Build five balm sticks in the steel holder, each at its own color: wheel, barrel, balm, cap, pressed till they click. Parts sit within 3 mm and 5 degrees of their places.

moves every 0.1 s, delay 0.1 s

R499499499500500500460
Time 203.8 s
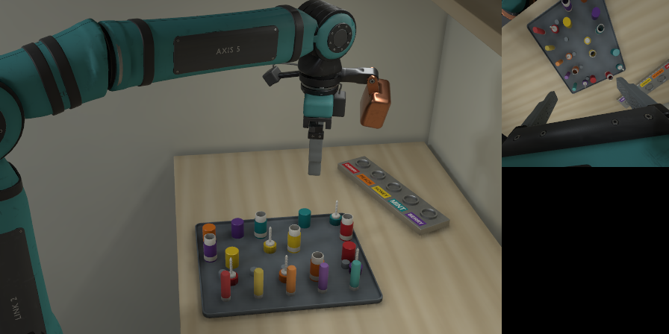C531 R528647505500600500514500599110

R497503498500498500460
R493509497500495500460
R487518494500491500460
R480527492500486500460
R475534489500483500479
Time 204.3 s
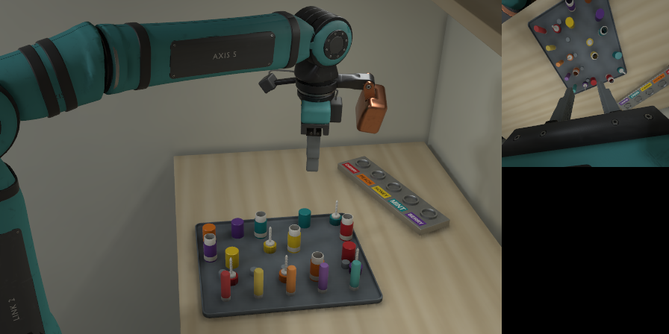C531 R526651504500600500508500600032

R471538488500480500500
R468540487500479500500
R466540486500478500500
R463538485500478500500
R462537484500478500500
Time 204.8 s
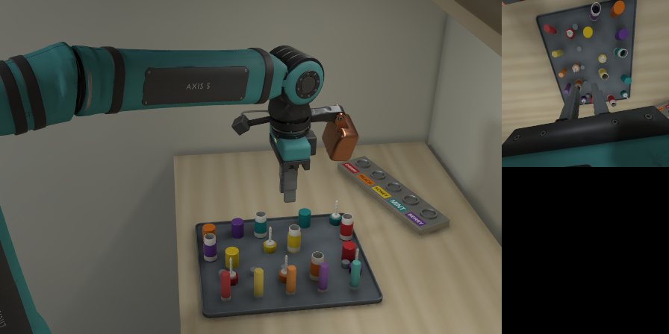C531 R514667500500600500480500598022

R460535483501478500500
R459533483501478500500
R459528483500479500500
R461524484500481500500
R467518486500484500500
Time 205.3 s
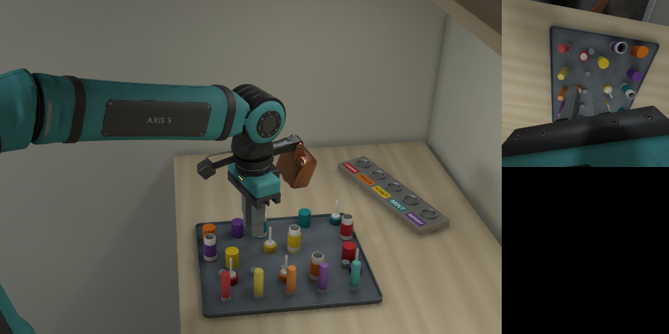C531 R499680494500600500451500587022

R474513489500488500500
R483507493500492500500
hold
hold
R498499500
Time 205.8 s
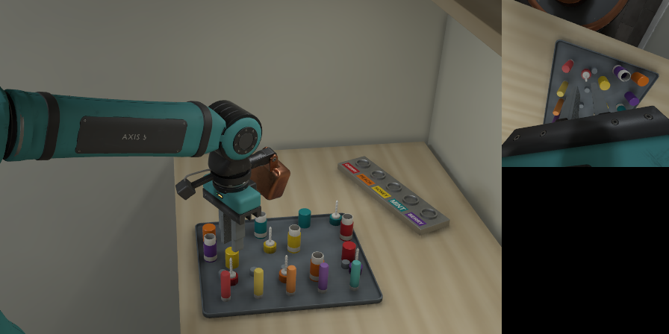C531 R490685491500600500440500580022

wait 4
R498498500
hold
hold
hold
R499500500
R498506500
R498513500
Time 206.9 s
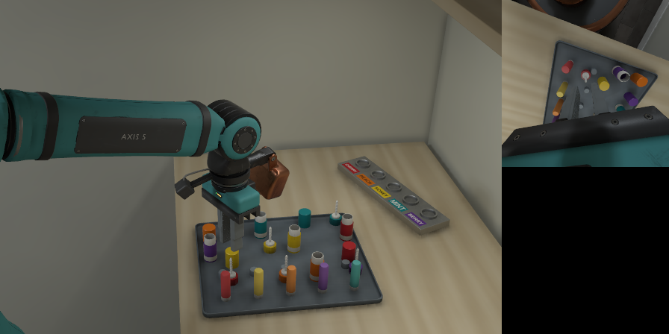C531 R490685491500600500440500580022

R498523500
R499529500
R499529501
R499526500
R499519500
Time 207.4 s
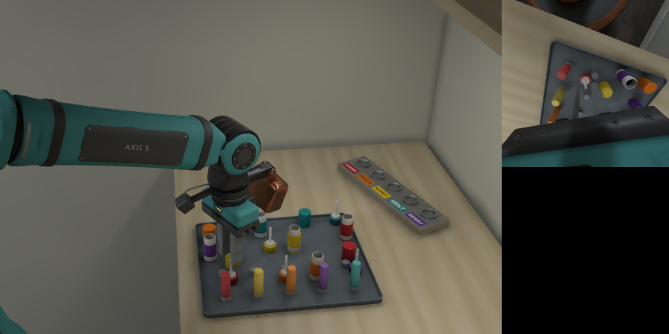C531 R490693491500600500440500580022

R499514500
hold
R499503500
hold
hold
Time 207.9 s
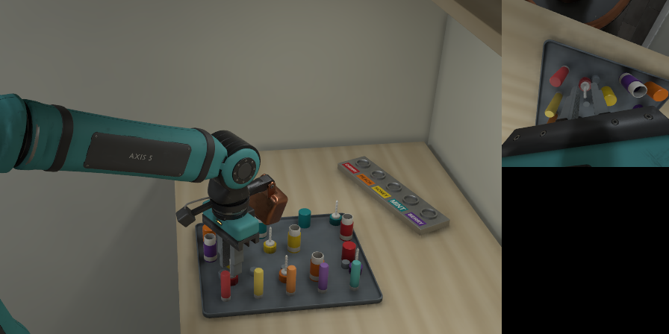C531 R490699491500600500440500580022

hold
R499499500500500500478
hold
hold
hold
R499494500
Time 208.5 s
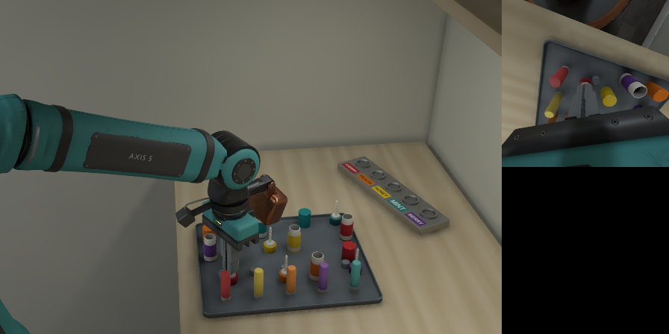C531 R490699491500600500440500580003

R499485500
R501474502
R504465506
R509463513500501500500
R515466521
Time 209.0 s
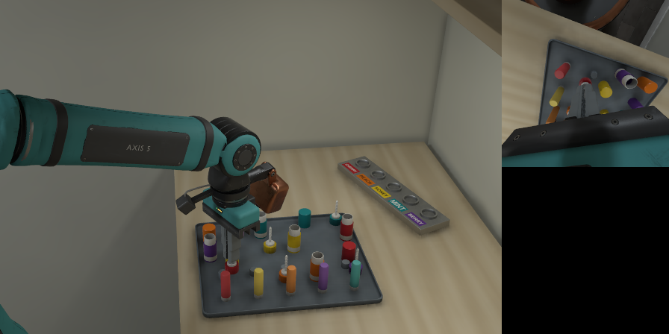C531 R490691492500600500440500580003

R521473529
R525479535500501500500
R528485539
R530490542
R532494545501501500500
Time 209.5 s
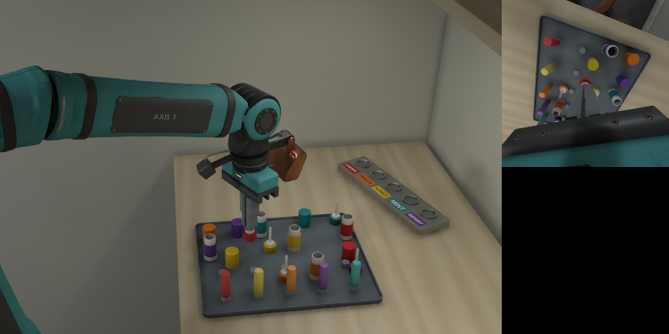C531 R500682504500600499441500580003

R534497548
R536499550501502500500
R537501552
R539503554
R541504557500501499500
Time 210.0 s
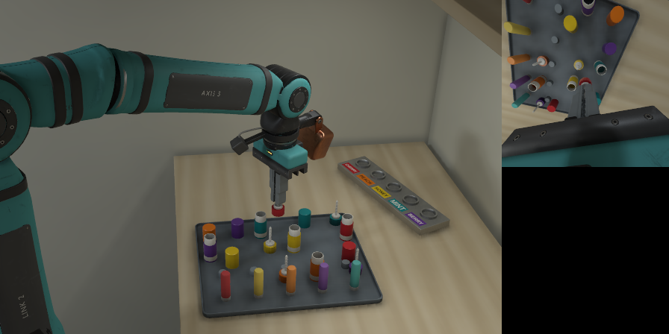C531 R515681523499600500442500582003

R542505558500501499500
R543505559
R543505559501502500500
R543505559
R543505559
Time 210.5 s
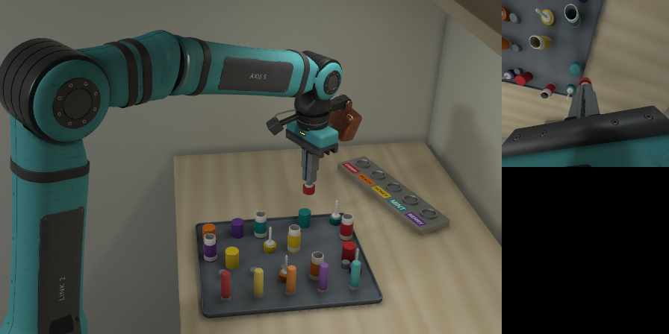C531 R531683544500600499443500582003

R543505559500501499500
R543505559500501499500
R543505560500502499500
R543505560
R543505560
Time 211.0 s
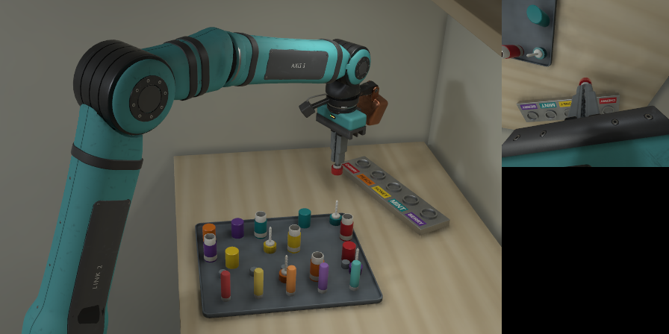C531 R549686568500600499445500583003

R541505557501501500500
R538506552
R530508541
R521511528
R511510516501501499500
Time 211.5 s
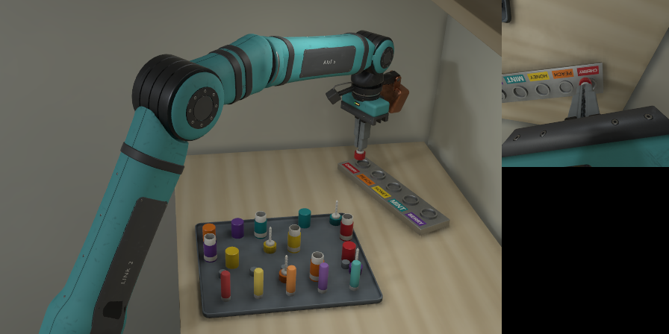C531 R567689591499600500446500584003

R505506507
hold
hold
hold
hold
R499503498
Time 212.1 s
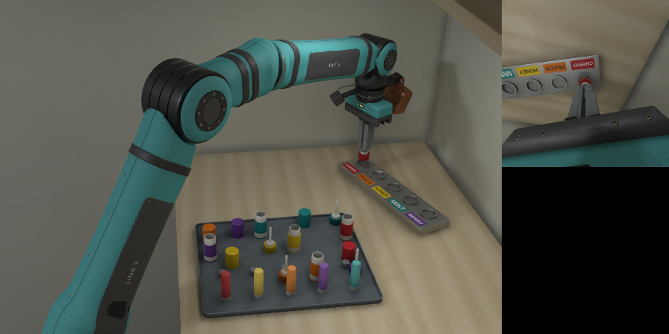C531 R569692594500600500447500585003

R499507498
R499511498
R499511499
R499507499
hold
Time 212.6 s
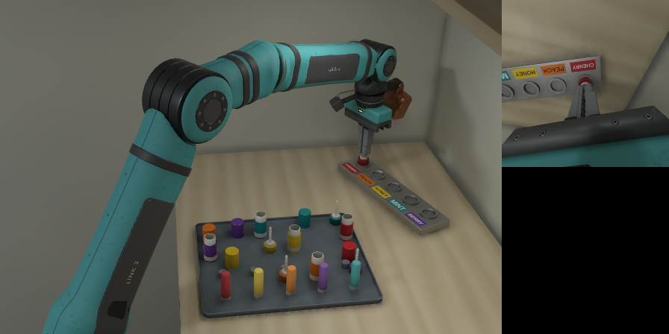C531 R569695594500600500447500585003

hold
R499500499500500500519
hold
hold
hold
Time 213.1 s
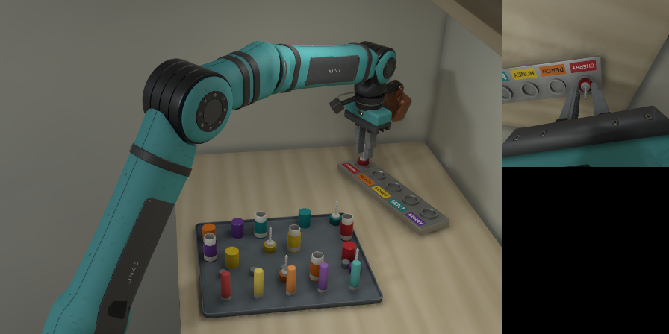C531 R569696594500600500447500585022

R499496499
R499489499
R499479499
R499469499500499500500
R498461497500498500500
R494460491500497500500
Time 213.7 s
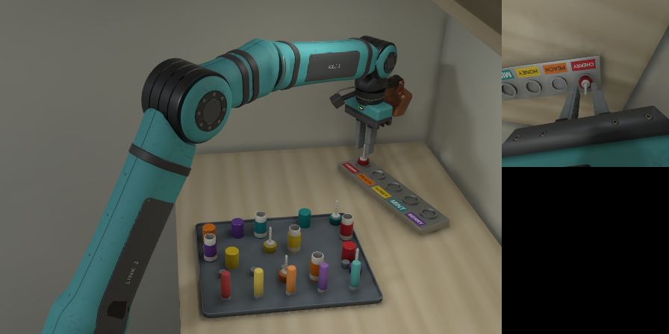C531 R569693593500600500447500585022

R491461483500497500500
R486467474500496500500
R483473467500496500500
R481481462500495500500
R479487458500495500500
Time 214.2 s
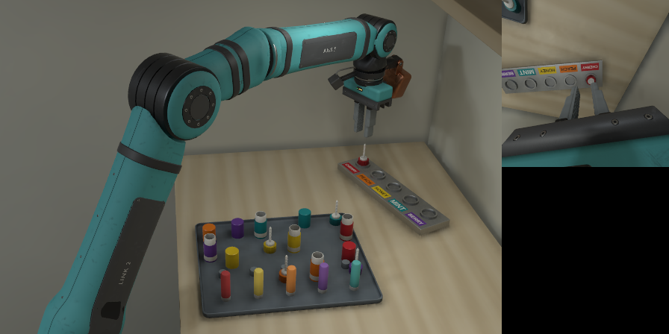C531 R565678587500600500443500582022

R477492455500495500500
R476496453500495500500
R475498451500494500500
R474501449500494500500
R473503447499494500500
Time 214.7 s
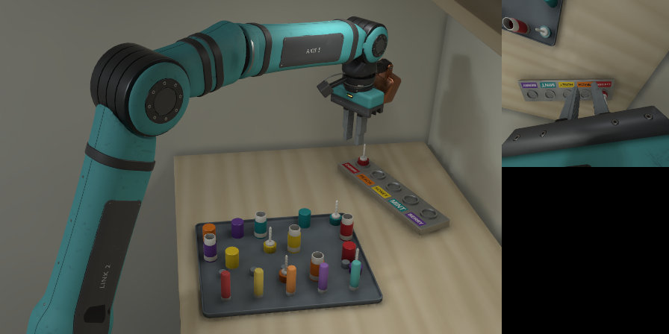C531 R556675570500600500437500578022

R472506445499494500500
R471507443499494500500
R470509441500493500500
R469509439500493500500
R468510438500493500500
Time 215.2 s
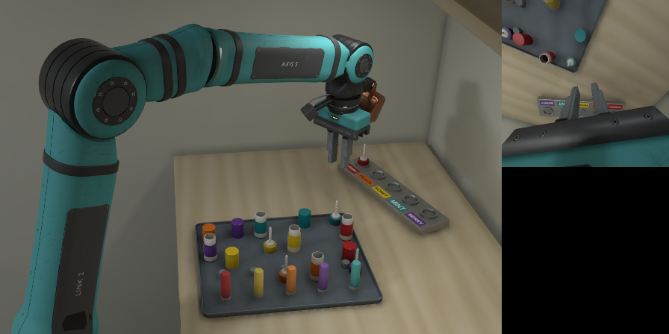C531 R545678548500600500431500572022

R468510437500493500500
R468510437500493500500
R468510437500493500500
R468510436500493500500
R468510437500493500500
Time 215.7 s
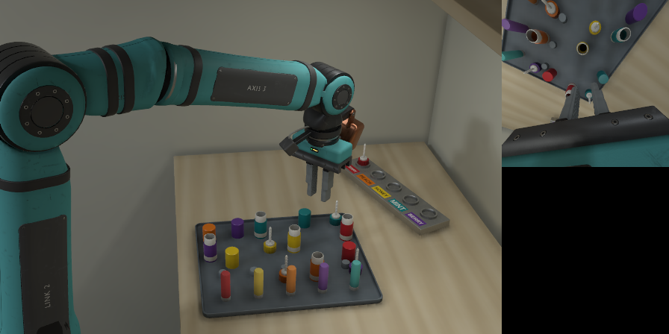C531 R532682524500600500424500565022

R468510437499492500500
R470510441499493500500
R473509448499494500500
R479507459500495500500
R484504470
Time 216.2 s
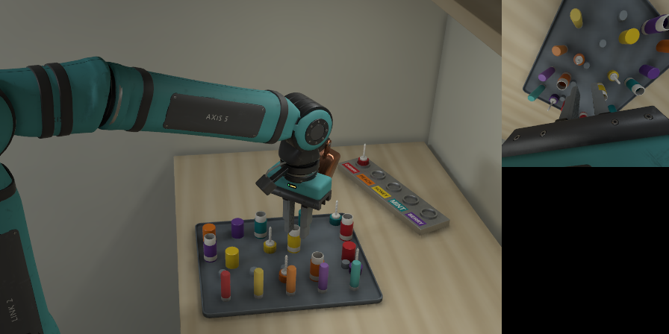C531 R520687500500600500418500557022

R491502482
R495500491
hold
hold
hold
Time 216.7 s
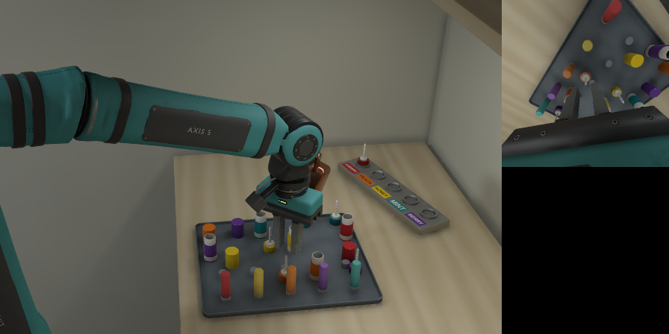C531 R516688492500600500416500554022

R498508500
R498517500
R498524500
R499526500
R499522500
R499517500
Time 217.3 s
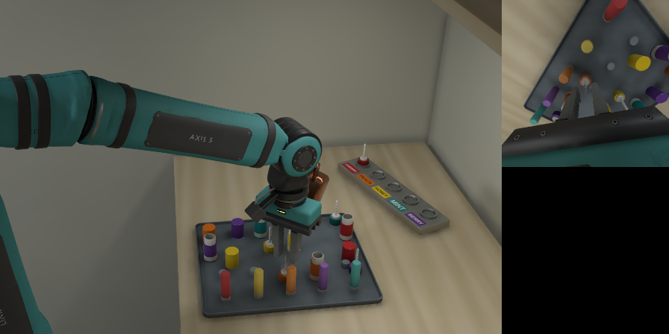C531 R516694492500600500416500554022

hold
hold
hold
hold
R499499500500500500478
hold
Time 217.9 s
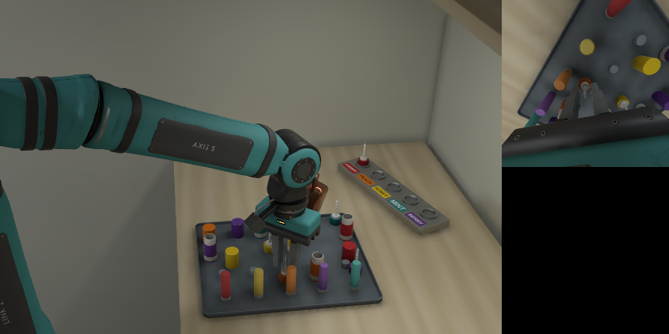C531 R515699492500600500416500554022

hold
R500499499
R500498499
R500490499
R500480500
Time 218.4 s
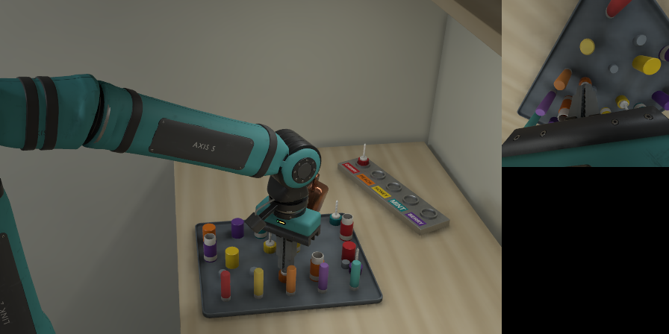C531 R516699492500600500416500554003

R502470505
R506465511
R512466520
R517471528
R522478535
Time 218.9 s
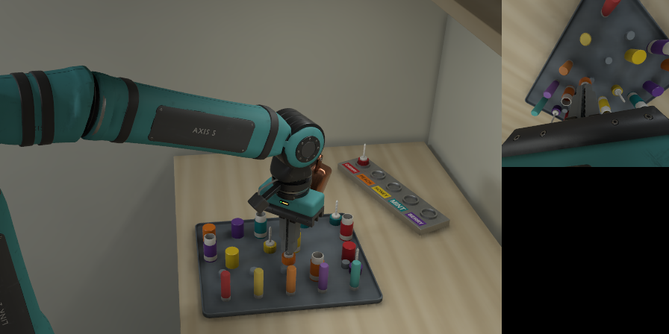C531 R517689495500600500416500554003

R526483541
R529488545
R531491549
R533495553
R535497555
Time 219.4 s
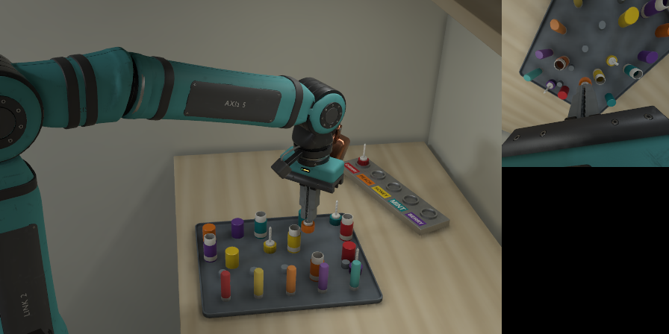C531 R528683511499600500416500554003

R537498558
R538498559
R539498561
R539499561
R539499561
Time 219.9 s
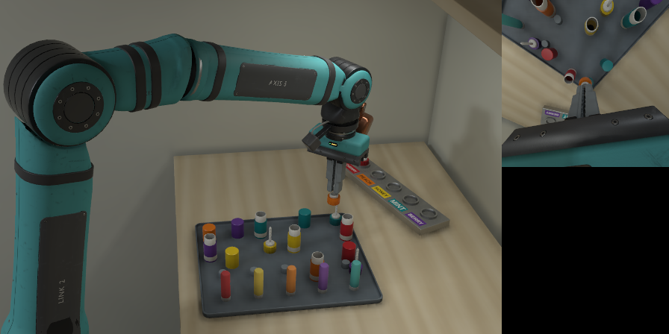C531 R542682532499600500416500554003

R539499561
R539499561
R539500561
R539502561
R538506559
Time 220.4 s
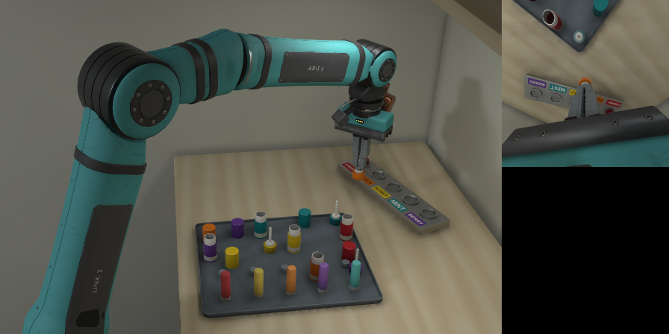C531 R561682558499600500416500555003

R534514553
R528521544
R519523529
R510521516
R504514506
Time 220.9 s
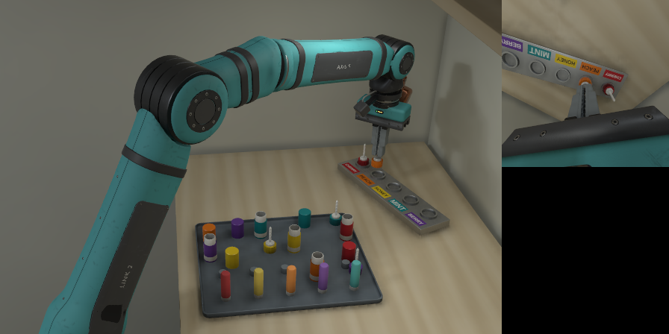C531 R574688579499600500416500554003

hold
hold
hold
hold
hold
hold
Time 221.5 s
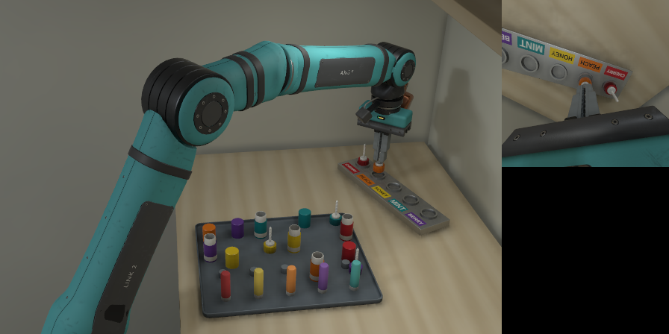C531 R576692580500600500416500554003

R499498499
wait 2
R499502499
R499506498
R499510498
R499510499
R499507499
hold
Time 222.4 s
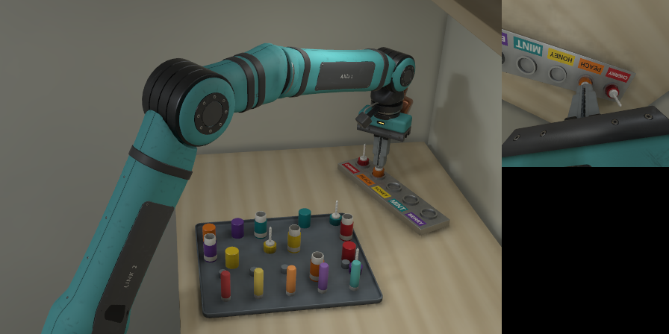C531 R576695580500600500416500554003

hold
hold
R499498499500500500519
hold
hold
hold
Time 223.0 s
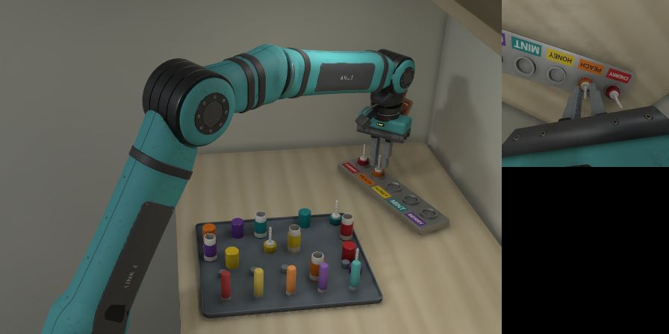C531 R575696580500600500416500554023

R499493500
R499484500
R499473499
R497463497
R493460492
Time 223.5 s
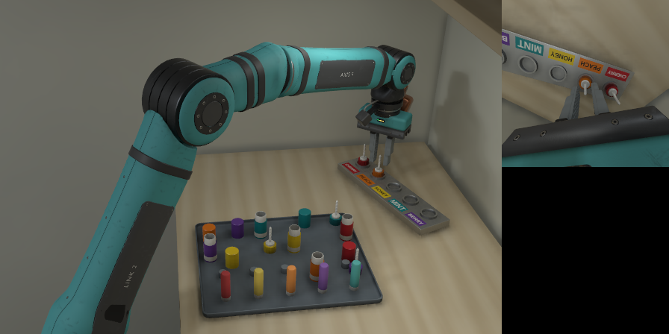C531 R575692580500600500416500554022

R486462485
R478469477
R471477470
R466485466
R462492462
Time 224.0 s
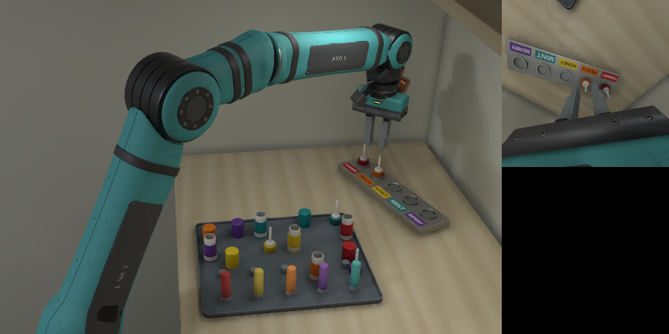C531 R571680575500600500416500554022

R459497459
R457501457
R455504455
R453507452
R451509450
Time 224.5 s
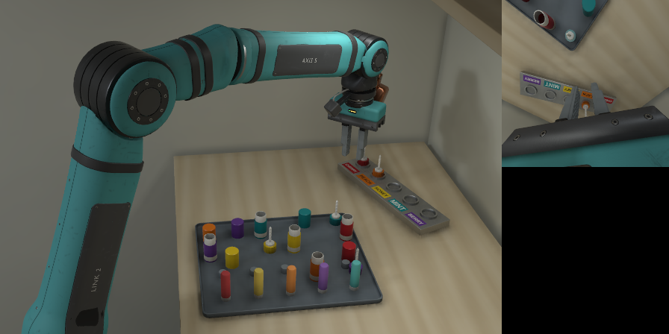C531 R554679559500600500416500554022

R449511448
R448511448
R447512447
R447511447
R447511446
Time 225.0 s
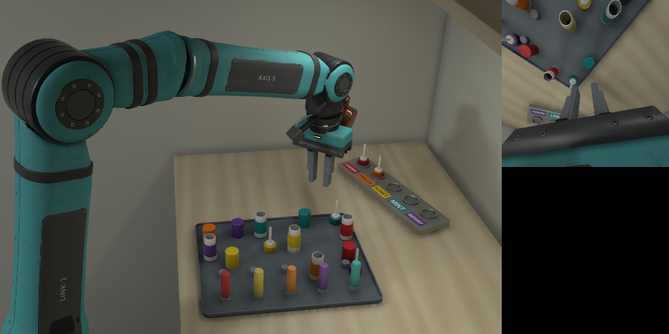C531 R536683541500600500416500554022

R450511448
R454510452
R461509460
R470506470
R480503480
